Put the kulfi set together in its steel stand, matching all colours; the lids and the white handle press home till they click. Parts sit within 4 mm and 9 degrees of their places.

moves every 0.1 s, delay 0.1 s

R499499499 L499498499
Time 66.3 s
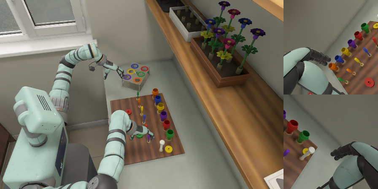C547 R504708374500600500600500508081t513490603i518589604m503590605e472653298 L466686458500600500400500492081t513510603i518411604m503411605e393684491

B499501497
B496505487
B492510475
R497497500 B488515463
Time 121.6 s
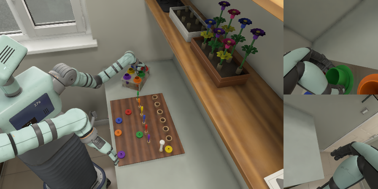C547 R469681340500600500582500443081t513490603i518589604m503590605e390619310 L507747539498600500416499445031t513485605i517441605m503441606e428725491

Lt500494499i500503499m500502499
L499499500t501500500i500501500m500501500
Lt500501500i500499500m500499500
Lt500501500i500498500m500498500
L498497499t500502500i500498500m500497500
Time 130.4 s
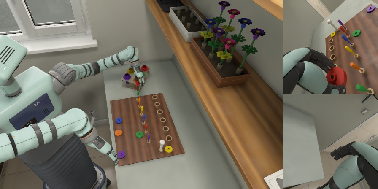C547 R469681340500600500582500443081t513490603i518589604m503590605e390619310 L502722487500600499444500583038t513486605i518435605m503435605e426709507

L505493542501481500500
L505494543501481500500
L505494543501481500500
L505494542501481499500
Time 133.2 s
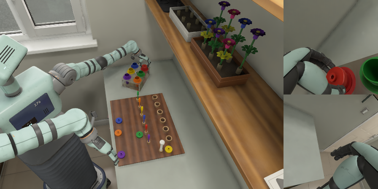C547 R469681340500600500582500443081t513490603i518589604m503590605e390619310 L514744555498600496400498492038t513486605i518435605m503435605e439698507

L499498499500501500500t500493499i500505499m500502500
L499498499500502500500t499500500i501500500m499500500
L498498499500503500500t499501500i501499500m500499500
L498497499500503500500t500501500i501498500m500498500
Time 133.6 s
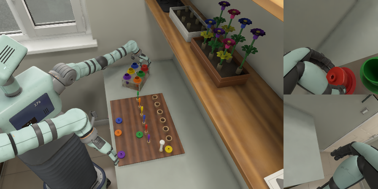C547 R469681340500600500582500443081t513490603i518589604m503590605e390619310 L514744555498600496400498494039t514487604i517435605m503434605e440697507

L498497499500502500500t500502500i500498500m500497500
L498495499500502500500t500502500i500497500m500497500
L497485498500502500500t500508500i500492500m500492500
L496475494500502499500t500513500i500487500m500487500
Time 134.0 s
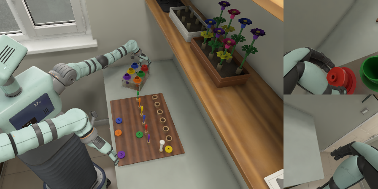C547 R469681340500600500582500443081t513490603i518589604m503590605e390619310 L514744555498600496400498498044t513489604i518432605m503431605e441695507

L492475482500504499500t500516500i500485500m500485500
L486479469500507500500m500490500
L481485459500510500500
L479491452500512500500
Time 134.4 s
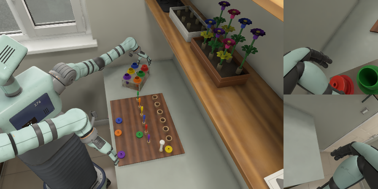C547 R469681340500600500582500443081t513490603i518589604m503590605e389619310 L511735548498600497400499504075t513504605i518416605m503417605e432702508

L479496449499513500500e473525494
L480498450499513500500e476521493
L480499450499512500500e476517494
L479500450499512500500e477514494
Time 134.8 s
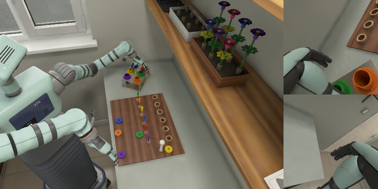C547 R469681340500600500582500443081t513490603i518589604m503590605e390619310 L502732527498600499402499522078t513506604i518415605m503415605e419713506

L478502450499513500500e478513493
L479502450499513500500e480512493
L480504450499513500500e483511492
L480506450499513500500e484511491
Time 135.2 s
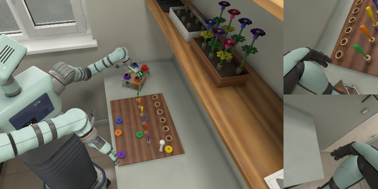C547 R469681340500600500582500443081t513490603i518589604m503590605e390619310 L493733505499600499408499539078t513506604i518415605m503415605e409719504

L480507450499513500500e485511490
L480508450499512500500e487512489
L480509451499512500500e488512488
L480511451499513500500e489512486
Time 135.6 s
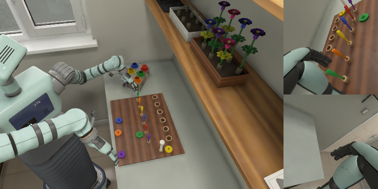C547 R469681340500600500582500443081t513490603i518589604m503590605e390619310 L485737484499600500417499556078t513506604i518415605m503415605e402724499

L480512451499512500500e490513484
L480513451499512500500e491514482
L480515452499512500500e492514480
L481516453500512500500e492514477
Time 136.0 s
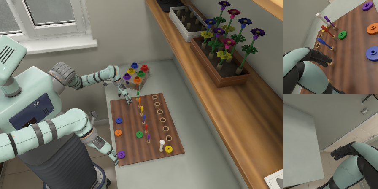C547 R469681340500600500582500443081t513490603i518589604m503590605e390619310 L476743463500600500428500570078t513506604i518415605m503415605e397730492

L482520456500511500500e491514474
L484523461499510500500e489514472
L489523474499507500500
L494521488e490504488
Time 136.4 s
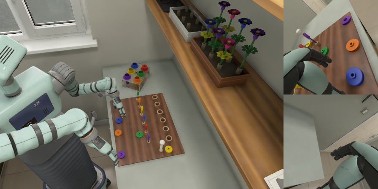C547 R469681340500600500582500443081t513490603i518589604m503590605e390619310 L469752444500600500441500580078t513506604i518415605m503415605e393737481

L497512496500501500500e494500497
L498503499
hold
hold
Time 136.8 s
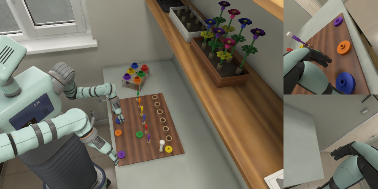C547 R469681340500600500582500443081t513490603i518589604m503590605e390619310 L467758441500600500443500582078t513506604i518415605m503415605e390738478

hold
hold
L499509501t499494500i500506500m501506500e496498502
L499519501t499489500i500512500m501511500e493497504
L498517501t500489500i500512500m500512500e494497505
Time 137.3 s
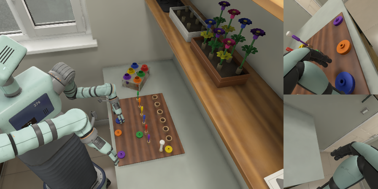C547 R469681340500600500582500443081t513490603i518589604m503590605e390619310 L467760441500600500443500582076t513505605i518417605m503416605e389737478

L498511500t500490500i500511500m500512500e496498504
L499505500t500489500i500512500m500512500e498498502
Lt500489500i500512500m500512500e499499501
Lt500490500i500505500m500505500
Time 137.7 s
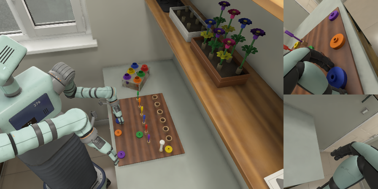C547 R469681340500600500582500443081t513490603i518589604m503590605e390619310 L467766441500600500443500582047t513492605i518432606m504432605e388736480

Lt500501500i500501500m500500499
Lt500496499i500503499m500501499
L499496500t501491498i499508498m500504499
L499487503500499500500t501486498i499509498e503495513
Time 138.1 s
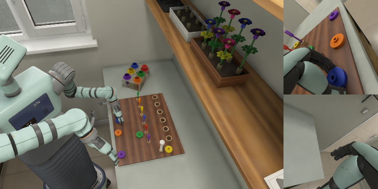C547 R469681340500600500582500443081t513490603i518589604m503590605e390619310 L467766441500600500443500582041t513489605i518436606m503435605e388736480

L500477508500497500500e505491520
L503473523500492500500t501485498i500510499m500505499e502489521
L507474538500487500500e498487520
L508478546500484500500t501486498e495487518
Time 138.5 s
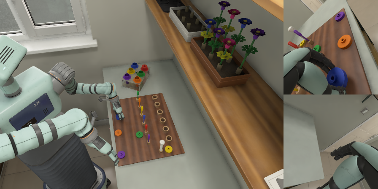C547 R469681340500600500582500443081t513490603i518589604m503590605e390619310 L468758446500600500438500579038t513488604i517437605m503436605e389733487

L509482549500482499500e494488516
L509483550500482499500e495489514
L509483551500482500500e498489513
L509484551501481500500e500489512
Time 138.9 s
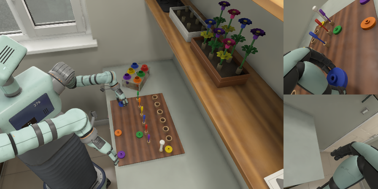C547 R469681340500600500582500443081t513490603i518589604m503590605e390620310 L473750468500600500420500560038t513488604i518438606m503437605e387727494

L510485550501481500500e502490512
L510485551501482500500e504490512
L509485551501482499500e505490511
L509485551501481499500e507491511
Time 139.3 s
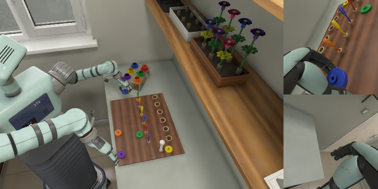C547 R469681340500600500582500443081t513490603i518589604m503590605e390619310 L478744490499600499407500536038t513488604i518438606m503437605e388722500

L509486551501481500500e510491511
L510487552501482500500e512490511
L510487552501482500500e514490510
L510487552501481500500e516490510
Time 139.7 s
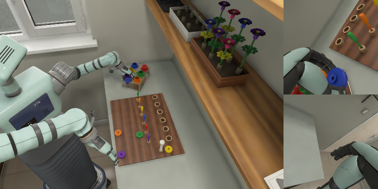C547 R469681340500600500582500443081t513490603i518589604m503590605e390619310 L483738513500600499400500509038t513488604i518438606m503437605e392717505

L510488551501481500500e517490510
L509488551501481500500e519489509
L509488552501481500500
L510489552501481500500
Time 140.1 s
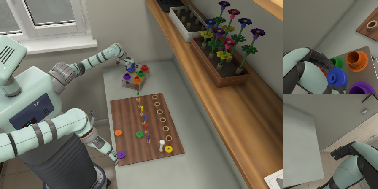C547 R469681340500600500582500443081t513490603i518589604m503590605e390619310 L488733536500600499402499480038t513488604i518438606m503437605e400712510

L509491551502482500500
L508496545502484500500
L507503537501486500500
L503512523501491500500
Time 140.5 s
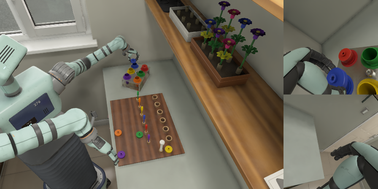C547 R469681340500600500582500443081t513490603i518589604m503590605e390619310 L493730557500600499410499455038t513488604i518438606m503437605e411705513

L500517509502496500500
L499512502
hold
hold
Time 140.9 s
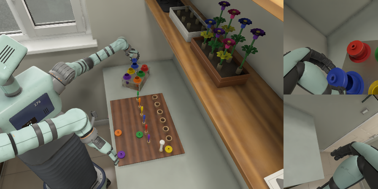C547 R469681340500600500582500443081t513490603i518589604m503590605e390619310 L494736564500600500415500448038t513488604i518438606m503437605e414705513

hold
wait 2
L499499499
hold
hold
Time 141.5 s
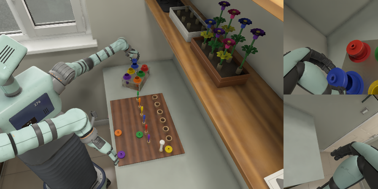C547 R469681340500600500582500443081t513490603i518589604m503590605e390619310 L494736564500600500415500448038t513488604i518438606m503437605e414705513

hold
L499507500498500500500
L500515500497500501500
L500514500
L500510500
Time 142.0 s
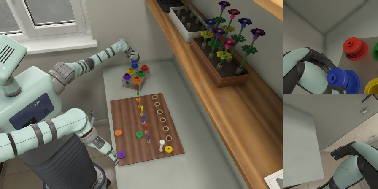C547 R469681340500600500582500443081t513490603i518589604m503590605e390619310 L495741564499600498415498448038t513488604i518438606m503437605e415706512

L499507499
L498505499
hold
L498499500
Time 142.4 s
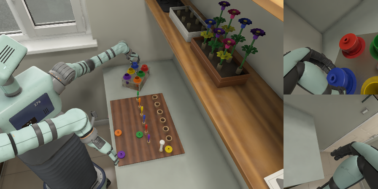C547 R469681340500600500582500443081t513490603i518589604m503590605e390619310 L495744564499600498415498448038t513488604i518438606m503437605e416707511

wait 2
L499498499500501500500t500489499i499507499m500504500
L499498499500502500500t500496500i500502500m500501500
L499498499500503500500t500501500i500499500m500499500
L498498500500503500500t500501500i500499500
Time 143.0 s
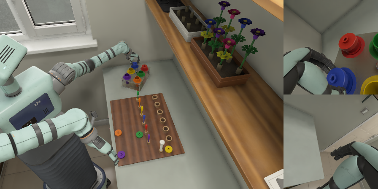C547 R469681340500600500582500443081t513490603i518589604m503590605e390619310 L495744564499600498414498449039t512489605i518437606m503437605e416707511

L498498500500502500500t500502500i500498500m500498500
L499495499500502500500t500502500i500498500m500497500
L499484498t500505500i500493500m500494500
L498473496500502500500t500510500i500488500m500489500
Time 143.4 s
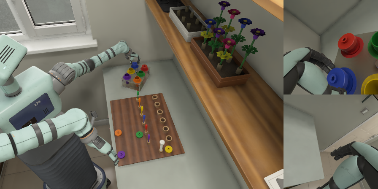C547 R469681340500600500582500443081t513490603i518589604m503590605e390619310 L495744564498600498412497453043t512491605i518435606m503435605e416707511

L496470484500506499500t500514500i500484500m500485500e492498503
L493473471500510499500t501512500i500486500m500486500e486504501
L491482459500514500500t501506499
L490492450500517500500
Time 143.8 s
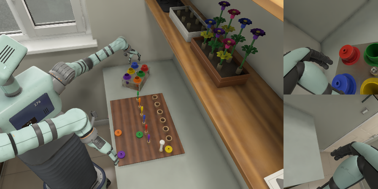C547 R469681340500600500582500443081t513490603i518589604m503590605e390619310 L494733557499600498408498460073t512504605i518418606m503420606e412706513

L490500446499519500500
L490503446499519500500
L490504446499519500500e483513491
L490504446498519500500e486512491
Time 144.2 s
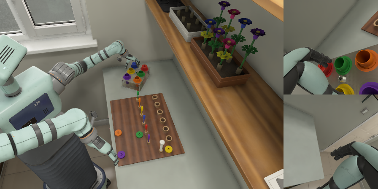C547 R469681340500600500582500443081t513490603i518589604m503590605e390619310 L489732535499600500401499486077t513506604i518415606m503416605e402711511

L490505445498519500500e487510492
L490505446499519500500e489509492
L490506446499519500500e491509492
L489506445499520500500e493508493
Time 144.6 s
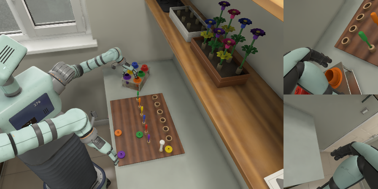C547 R469681340500600500582500443081t513490603i518589604m503590605e390619310 L485735512499600500401499514078t513506604i518415606m503416605e396715507

L489506446499519500500e495508493
L490506446499519500500e498508493
L490507446499519500500e501509492
L490507446499519500500e503509492
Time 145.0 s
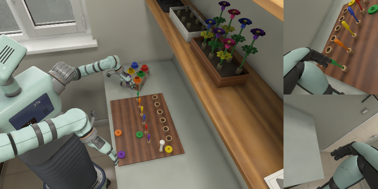C547 R469681340500600500582500443081t513490603i518589604m503590605e390619310 L481738488499600500409499541078t513506604i518415606m503416605e393719504

L490507446499519500500e506509492
L490508446499519500500e509510491
L490508446499519500500e511511490
L490508446499519500500e514511490
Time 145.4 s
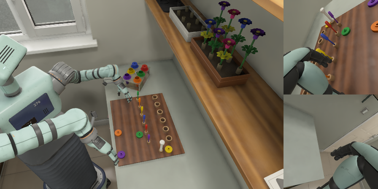C547 R469681340500600500582500443081t513490603i518589604m503590605e390619310 L477742465499600501424499565078t513506604i518415606m503416605e396723500

L490508446499519499500e517512488
L490508446499519499500e519513486
L490509446499519500500e521512484
L490510447499518500500e522512481
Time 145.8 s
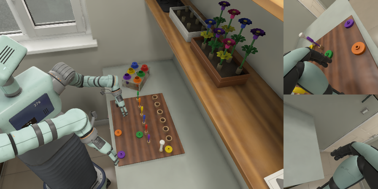C547 R469681340500600500582500443081t513490603i518589604m503590605e390619310 L472746442500600501445499584078t513506604i518415606m503416605e402728495

L491513450499517500500e520514478
L491516455499516500500e516514477
L493519470499511500500e505512480
L496519485500505500500e495509485
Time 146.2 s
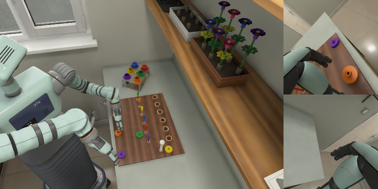C547 R469681340500600500582500443081t513490603i518589604m503590605e390619310 L468752421500600500469500595078t513506604i518415606m503416605e411734486

L497512495
L498503499
hold
hold
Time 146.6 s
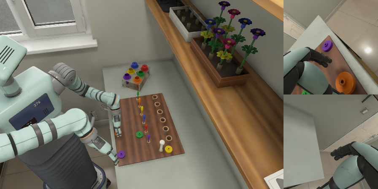C547 R469681340500600500582500443081t513490603i518589604m503590605e390619310 L468758417500600500473499596078t513506604i518415606m503416605e409736482

hold
hold
L499509500t500492501i500503500m500505500
L498519501t500487501i500508500m500511500
L498518501t499487500i500509499m500512500
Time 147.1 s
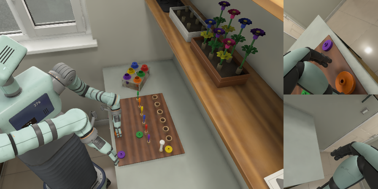C547 R469681340500600500582500443081t513490603i518589604m503590605e390619310 L468760417500600500473500596075t513505604i518416606m503417605e408737481

L499511500t499490500i500509499m500512500
L499505500t500490500i500510500m500512500
Lt500489500i500512500m500512500
Lt500491500i500512500m500505500
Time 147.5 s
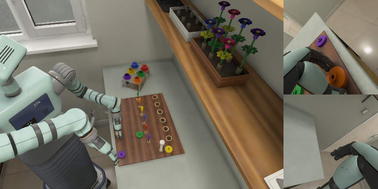C547 R469681340500600500582500443081t513490603i518589604m503590605e390619310 L468766418500600500473500596048t512490605i518428605m503432606e405737480

Lt500500499i500499500m500501500
Lt500494499i500500499m501502499
L499496500t501491498i500501499
L500486503500499500500i500504500m500503499e503499502
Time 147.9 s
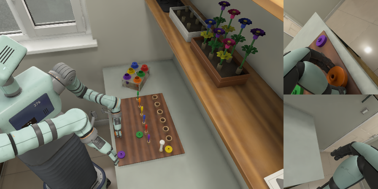C547 R469681340500600500582500443081t513490603i518589604m503590605e390619310 L468766418500600500473500596041t513488605i518433606m503435606e405737480

L501476508500497499500t500491499i499505500m500504499
L505473523500491499500t500494500i499504500
L509474537500486500500t500491499i499507499m500507498
L512477544500483500500t500489499i500508499m500508499e492488521
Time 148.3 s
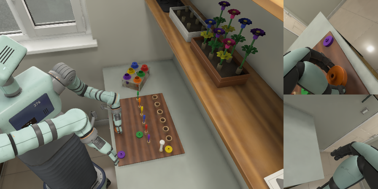C547 R469681340500600500582500443081t513490603i518589604m503590605e390619310 L469758423500600500466500594039t513486604i518433605m503434606e406735484

L513480547500481500500t500487498i500508499e489489517
L513482548500481500500t500486498m501507499e489489516
L512483548500481500500e491488516
L513484548501481500500e492489515
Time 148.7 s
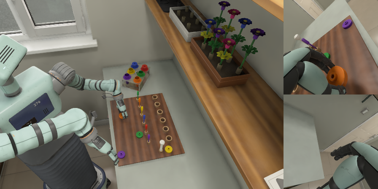C547 R469681340500600500582500443081t513490603i518589604m503590605e390619310 L475750443500600499442500582038t513487605i518435605m503436606e402730493

L513484548501481500500e494489513
L513484548501481500500e496489512
L513484548500480500500e498490511
L513485548500480499500e499491510
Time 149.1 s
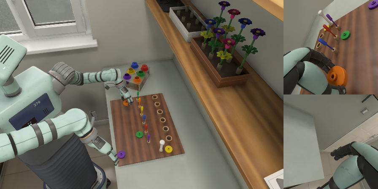C547 R469681340500600500582500443081t513490603i518589604m503590605e390619310 L482743464499600500421500562038t513486605i518435605m503436606e400724499

L513485548501481499500e501491509
L512485548501481500500e504491509
L512486548501481500500e506491509
L513487548501481500500e508491508
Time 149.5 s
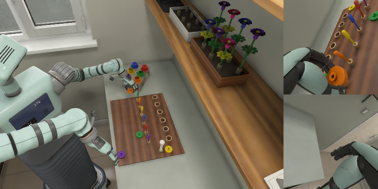C547 R469681340500600500582500443081t513490603i518589604m503590605e390619310 L488737485500600499407500536038t513486605i518435605m503436606e401720503

L513487548501481500500e510491507
L513487548501481499500
L513489548501481499500
L511495543501482500500
